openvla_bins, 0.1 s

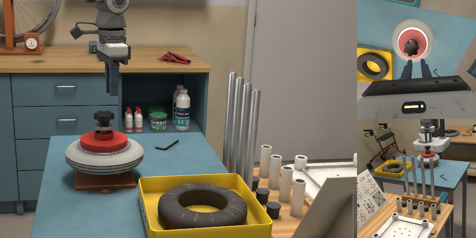R -168 -74 1214, -4 95 30, -42 -29 86, 22. Base. Camera 534, 4 -95 -30

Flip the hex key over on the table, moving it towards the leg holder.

133 126 134 126 88 118 52 128 128 128
